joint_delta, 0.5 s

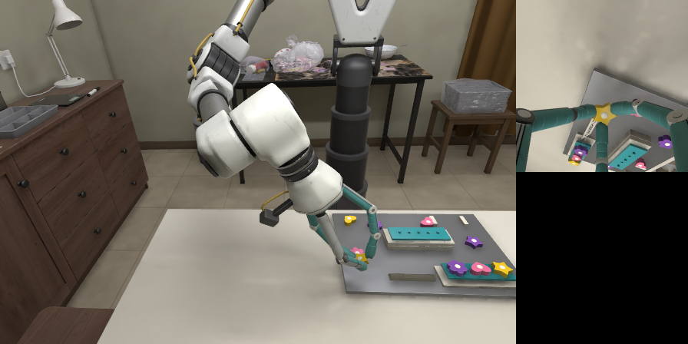R joints 44 23 -43 66 -108 81 24, 588 -14 57, -5 50 -86, -100 2 7, 17, tips 0 -14 198, 16 9 199, -12 7 199. Torso joints 451. Camera 992 -90 467, -84 -19 -52, -19 98 -6

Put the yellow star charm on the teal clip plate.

R577398339614342595643485t500505499i490493496m507501498
